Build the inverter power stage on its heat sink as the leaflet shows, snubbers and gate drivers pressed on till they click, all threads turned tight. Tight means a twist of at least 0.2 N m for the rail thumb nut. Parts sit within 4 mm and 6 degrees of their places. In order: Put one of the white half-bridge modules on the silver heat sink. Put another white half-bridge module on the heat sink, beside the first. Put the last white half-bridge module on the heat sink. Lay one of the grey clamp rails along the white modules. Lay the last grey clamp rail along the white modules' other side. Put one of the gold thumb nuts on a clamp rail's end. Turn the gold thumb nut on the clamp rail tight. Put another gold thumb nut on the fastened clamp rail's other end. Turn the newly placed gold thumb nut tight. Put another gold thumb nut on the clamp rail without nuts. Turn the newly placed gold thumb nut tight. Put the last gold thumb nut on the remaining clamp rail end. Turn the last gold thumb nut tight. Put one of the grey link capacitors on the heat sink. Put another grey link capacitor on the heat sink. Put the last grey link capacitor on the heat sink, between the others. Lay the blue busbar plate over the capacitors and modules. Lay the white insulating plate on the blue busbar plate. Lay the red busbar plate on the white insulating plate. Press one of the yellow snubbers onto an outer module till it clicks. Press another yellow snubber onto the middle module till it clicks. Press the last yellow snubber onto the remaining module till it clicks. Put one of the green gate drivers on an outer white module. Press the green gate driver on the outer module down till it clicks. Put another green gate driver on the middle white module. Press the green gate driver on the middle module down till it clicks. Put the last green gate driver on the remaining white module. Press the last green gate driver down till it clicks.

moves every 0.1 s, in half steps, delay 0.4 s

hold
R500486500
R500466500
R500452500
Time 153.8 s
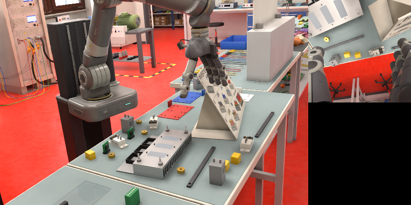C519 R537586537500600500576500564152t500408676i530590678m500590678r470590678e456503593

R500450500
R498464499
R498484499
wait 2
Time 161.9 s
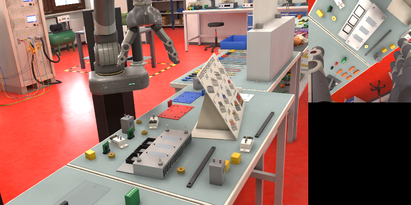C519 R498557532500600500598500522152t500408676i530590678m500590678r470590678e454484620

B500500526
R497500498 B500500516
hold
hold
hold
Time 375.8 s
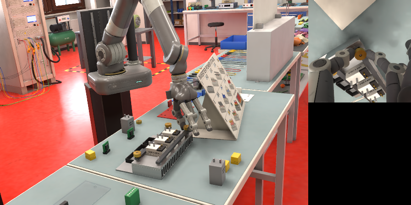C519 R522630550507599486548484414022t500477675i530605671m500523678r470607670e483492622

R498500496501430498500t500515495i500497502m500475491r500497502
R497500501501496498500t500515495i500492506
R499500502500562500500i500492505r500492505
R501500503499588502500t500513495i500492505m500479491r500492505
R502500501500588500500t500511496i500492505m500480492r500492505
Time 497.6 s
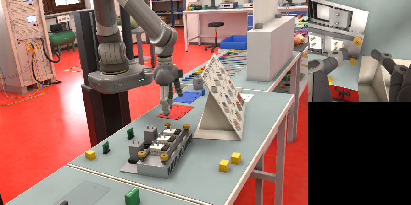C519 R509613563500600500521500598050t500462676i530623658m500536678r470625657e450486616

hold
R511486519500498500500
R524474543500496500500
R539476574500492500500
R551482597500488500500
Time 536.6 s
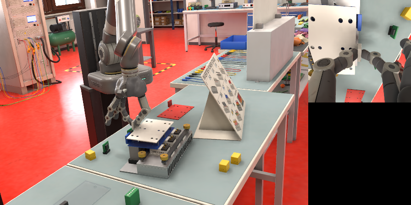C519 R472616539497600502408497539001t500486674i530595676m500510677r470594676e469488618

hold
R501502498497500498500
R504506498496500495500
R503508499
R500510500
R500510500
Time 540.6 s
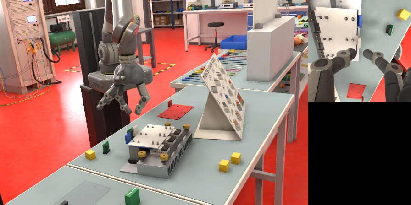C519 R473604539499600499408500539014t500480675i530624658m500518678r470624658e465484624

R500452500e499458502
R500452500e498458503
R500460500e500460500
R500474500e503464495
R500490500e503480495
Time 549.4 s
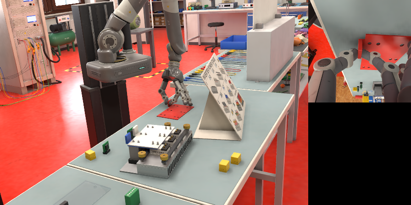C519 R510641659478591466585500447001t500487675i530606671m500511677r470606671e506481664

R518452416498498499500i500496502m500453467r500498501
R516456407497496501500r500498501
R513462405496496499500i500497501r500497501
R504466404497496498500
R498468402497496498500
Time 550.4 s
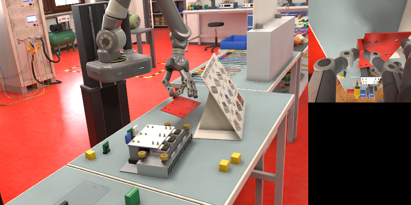C519 R515618619482591464587498451000t500488674i530595676m500511678r470594676e480467649

R463482405495496497500
R458486409497494498500
R452488410496494499500
R445490413494496498500
R440492417495496497500
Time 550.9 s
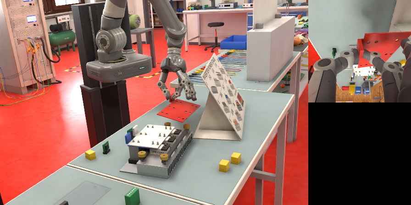C519 R509612591485591461589495454000t500488674i530595676m500511678r470594676e472466644

R434496422497496498500
R431502427497496498500
R436506438
R444510450497498498500
R460518466
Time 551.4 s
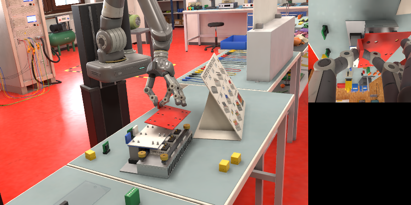C519 R494610566489590458591492459000t500488674i530595676m500511678r470594676e467466638

R475524483
R492514494
R500502500
hold
hold
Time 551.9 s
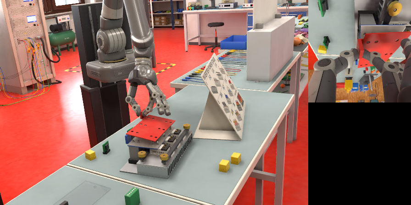C519 R479614552491590457591491461000t500488674i530595676m500511678r470594676e468468631

hold
Rt500528484i500499500m500452466
hold
R498500499498498499500
R498502499496498495500
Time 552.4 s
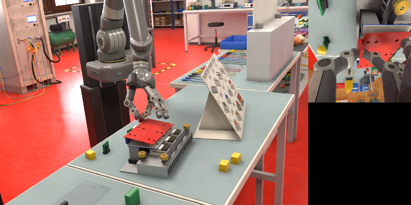C519 R478615552491590457592491461000t500488674i530595676m500511678r470594676e469468631

R498504499496498492500e506500502
R498504499496496492500
R497504501497498493500
Re497500501
R502498501499500497500
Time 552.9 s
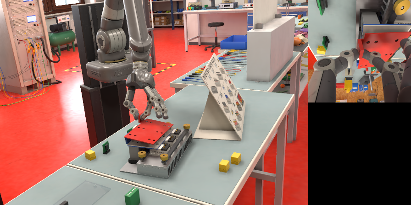C519 R478615552493589455592488462000t500488674i530594676m500511678r470594676e470468631

hold
R498498499500500500500
hold
hold
hold
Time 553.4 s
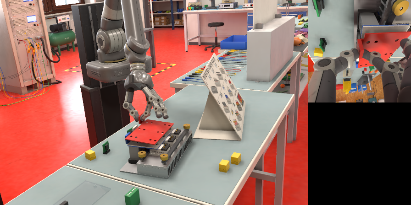C519 R478616552497589454592484463000t500488674i530594676m500511678r470594676e469468630

hold
R499500502498498499500
R499502502498498496500
R497502501497496493500
R499502502496496492500
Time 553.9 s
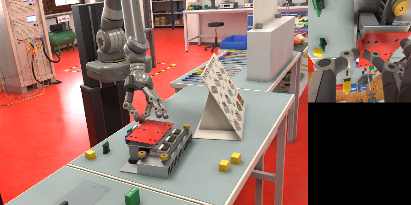C519 R478616552497589454592484464000t500488674i530594676m500511678r470594676e469469630

R502502501496496495500
R503502499
R502506501
R500508500498500499500
R500508500
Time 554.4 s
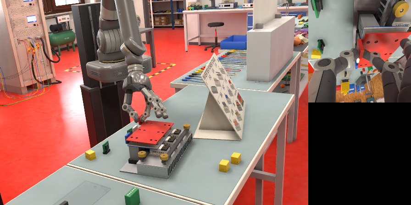C519 R477618552503588452592479467000t500488674i530594676m500511678r470594676e461468626

R500508500
R502506501
R499506502
R499504502
R500502500
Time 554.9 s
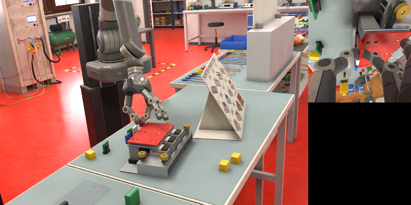C519 R478620552503587452592479467000t500488674i530594676m500511678r470594676e460469623

hold
hold
Rt500527485m500452465
hold
hold
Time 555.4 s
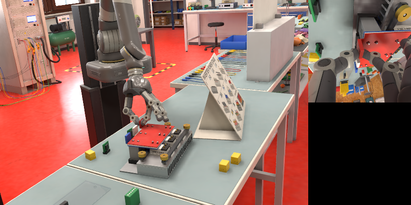C519 R478621552503587451592479467000t500488674i530594676m500511678r470594676e459470621

hold
hold
hold
hold
hold
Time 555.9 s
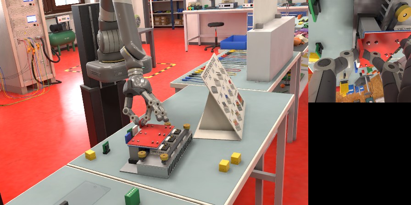C519 R478621552503587452592479467000t500488674i530594676m500511678r470594676e459470621

R500500500500500500500t500518491m500466480
Rt500504498m500491496
Rt500499500m500501500
Rt500498500m500502500
Rt500497500m500502500
Rt500496500m500502499
Ri500502499m500503499r500502499
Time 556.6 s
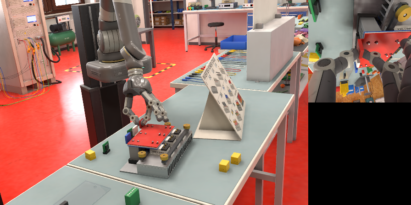C519 R478621552503587452592479467004t500486674i530594676m500514679r470594676e460470621

Ri500504498r500504498
Ri500516491m500502500r500515492
Rt500499501i500520489r500517491
R500490500t500498501i500517490r500516490
R501468498i500512491r500515489
R504456498t500492500i500510492m500507500r500512491
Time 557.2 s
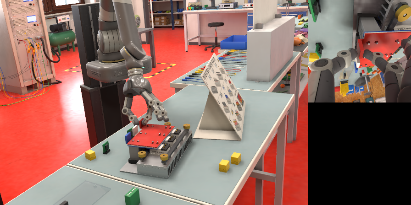C519 R478621552503587452592479467012t500482675i530600673m500517678r470600674e459470621

R508468496502502501500t500489500m500511500r500508493
R511484491r500504497
R513492487502500501500
R508494491502502501500i500501499e525502510
R513490492
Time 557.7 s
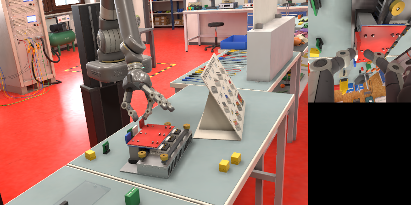C519 R478614552503588452592479467024t500475675i530623658m500523678r470623659e462467630

R516488487
R514488486
R512488489503500502500e481498492
R511490491
R513490492504502501500
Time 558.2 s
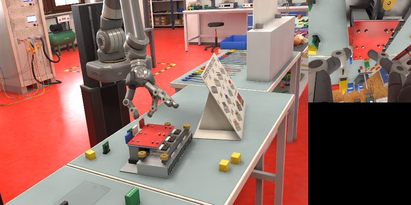C519 R482612549502588452592480466035t500470675i530624657m500528678r470625657e468467633

R522490486
R547492462503502502500
R576496440508504503500
R590506430511506505500
R594510428511506505500
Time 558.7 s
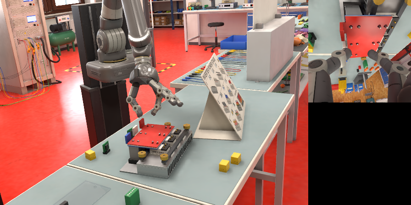C519 R486609545501589454592481464035t500470675i530625657m500528678r470625657e464467631

R594516428509506504500
R592522427508506503500
R592528427508506503500
R591530426508506503500
R585534432508504503500
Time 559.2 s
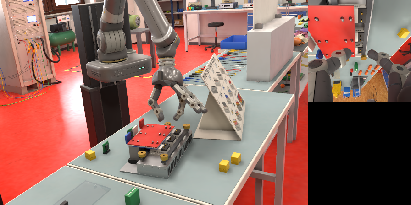C519 R510611527494593463590489458035t500470675i530625657m500528678r470625657e472479611

R576536438506504502500
R570538443504504501500
R562540450503504502500
R555544455502504501500
R541546465502502501500
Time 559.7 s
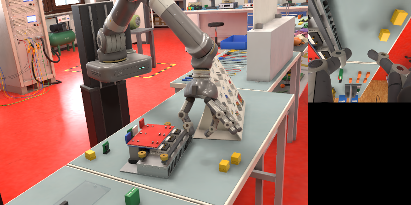C519 R534620508489596473588497452035t500470675i530625657m500528678r470625657e487504592

R526544476
R513526487498500499500
R503508495
hold
hold
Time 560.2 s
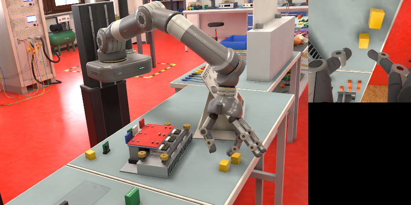C519 R547633498486597478586501449035t500470675i530625657m500529678r470625657e498531585

R501518498t500499500
R502536497498500499500t500503500i500498502m500494499r500499501
R501542498t500499500i500500501m500499500r500500499
R501532498t500505499i500497502m500492498r500499501
R498518499t500500501i500500499m500502501r500501499
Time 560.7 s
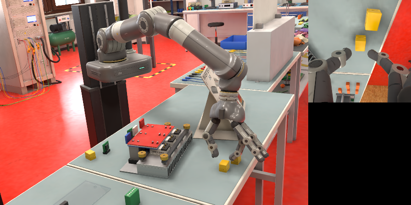C519 R548635497486596477586500449035t500470675i530625657m500529678r470625657e499533584

R498506499i500502498
Rt500498501i500505496m500504501
Rt500504500m500496500
Rt500505500
Rt500505500m500495500
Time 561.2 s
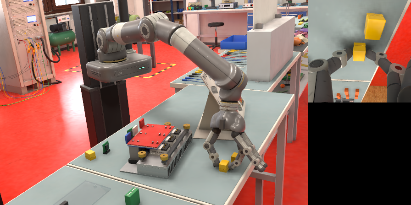C519 R548643497486596477586500449031t500471676i530620661m500526678r470624658e499538584

Rt500505500m500495500
Rt500501500m500499500
Rt500512496i500498501m500482493r500501499
Rt500524489i500495504m500464482r500497502
Rt500533483i500493506m500453472r500494505
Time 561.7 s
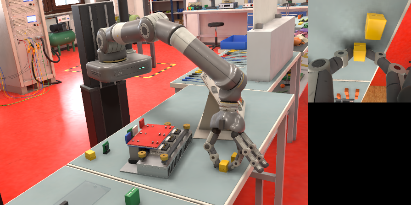C519 R548643497487596477586500449023t500476676i530625657m500522678r470622659e499538584

Rt500531484i500492506r500493506
Rt500531485i500492506m500453472r500494504
Ri500492506r500495503
Ri500492505r500495503
Ri500492505r500493504
R500494500i500492505r500492504
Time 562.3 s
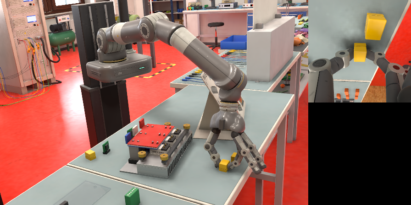C519 R548643497487596477586500449019t500478675i530615665m500520677r470612667e499538584

R497474501i500492505r500493504
R491452503500506500500i500492504r500494503
R470432509500524500500i500495502r500494503
R446422516500540500500i500497501r500496502
R423424521500556500500i500497501r500496501
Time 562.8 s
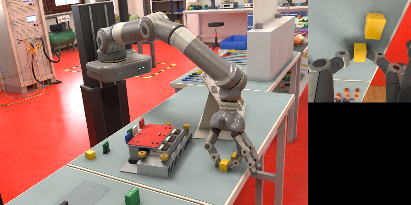C519 R548640497487596477586500449019t500478675i530603673m500520677r470602673e499536584

R408434525502568501500
R402448528502574501500
R396458529502576501500
R392464531502578501500
R391474530502580501500
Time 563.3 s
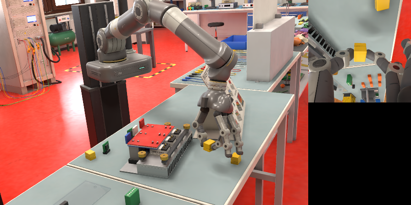C519 R531621502479596483557499418019t500478675i530596676m500520677r470594676e493517588

R395490528502578501500
R403504526502572501500
R431520521503552499500
R459532511502530501500e481508485
R485524504
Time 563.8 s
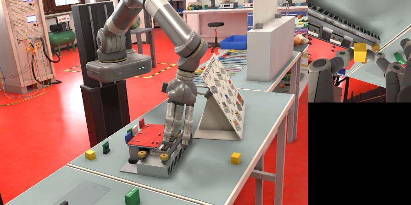C519 R502613510474596502487499401019t500478675i530595676m500520677r470594676e484504590

R497508501502502501500
hold
hold
hold
R499504502498500499500
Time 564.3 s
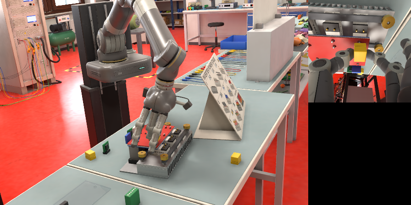C519 R491618513475596510461500408019t500478675i530595676m500520677r470594676e480504588

R499508504
R501508503
R500508500
R500508500
R500508500
R500510500
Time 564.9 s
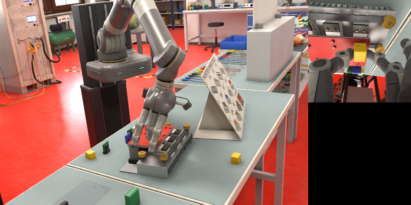C519 R491619514475596510461499408019t500478675i530595676m500520677r470594676e480504588

R499510502
R499504502
hold
hold
R499510502
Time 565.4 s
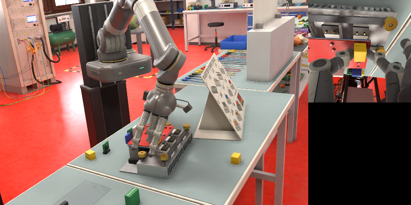C519 R491622514475596510461499408019t500478675i530595676m500520677r470594676e480505587

R499518502
R499524502
R497530501
R497534501
R499538502
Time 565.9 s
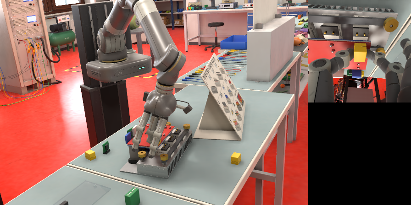C519 R491622514475596509461499408018t500479675i530595676m500520677r470594676e480506587

hold
hold
R497524501
R497514501
R497506501
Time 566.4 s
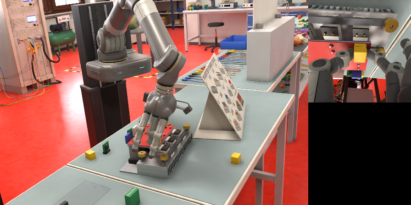C519 R491622514476597509461499408018t500479674i530595676m500520677r470594676e480506587

R499498502
R499498502
hold
hold
R499500502t500516494m500474490
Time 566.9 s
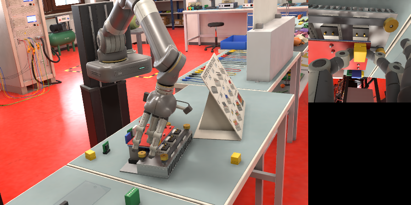C519 R491622514475596510461499408018t500478675i530595676m500520677r470594676e480506587

Rt500501500m500499500
Rt500499500m500501500
R497496501t500497500m500502500
R494474501500498500500m500501499
R487452506499494497500t500500499i500502499m500499499r500502499
R454452518497474493500t500491500i500511494m500508500r500511495
R412468530498454489500i500517491m500509501r500516491
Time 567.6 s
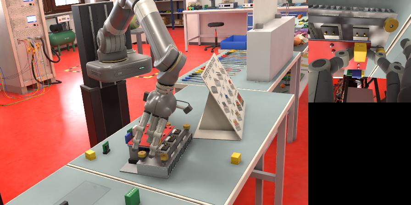C519 R491622514475596510461499408024t500476675i530595676m500523678r470594676e480505588

R388486538499444487500t500492501i500516490r500520488
R384502540502440487500i500515490r500518488
R386516541502440487500i500512491m500502500r500513491
R387524540504440486500i500509493r500507494
R388530538506440487500t500499500i500506495r500504497
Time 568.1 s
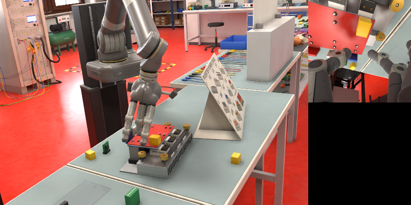C519 R474612519481598501491499400040t500467675i530610668m500531678r470610668e466488597

R390538535505444489500
R398548533507448490500
R409556531507452490500
R433558520504466493500
R461552512504480498500
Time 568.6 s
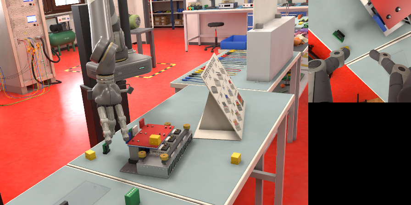C519 R443620530494600497548500412043t500466676i530624657m500532678r470624657e441481602

R487532506503490499500
hold
hold
hold
R500500500
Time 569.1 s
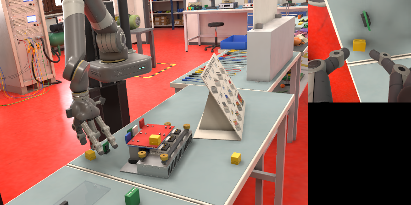C519 R428633535500600501571500429044t500465676i530624657m500532678r470625657e427487597

R500510500t500502500m500498500
R500528500t500505499i500497503m500492498r500498502
R501540498498502499500t500502500i500500501m500497500r500499500
R501540498t500499500i500500499m500502501r500500499
R499530502m500504501r500502498
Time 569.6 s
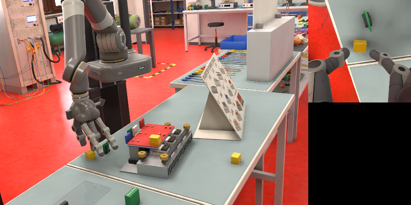C519 R428634535500600500570500429043t500466676i530624657m500532678r470625657e427488596

Ri500502498
R500502500i500505496
hold
Rt500504500i500503497m500495500r500502498
Rr500502498
